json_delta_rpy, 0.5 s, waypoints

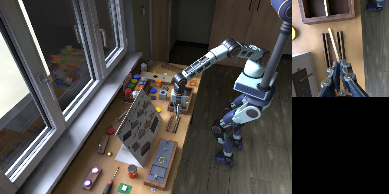R 327 572 121, 1 0 -100, -90 -44 -1, 4. Base. Camera -166 1540 1214, 46 -59 -66, -80 -59 -3

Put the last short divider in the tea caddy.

{"arm": {"position": {"x": 37.3, "y": -114.3, "z": 36.4}, "rotation": {"roll": -0.2, "pitch": 0.6, "yaw": 33.0}, "grip": 0.00}}
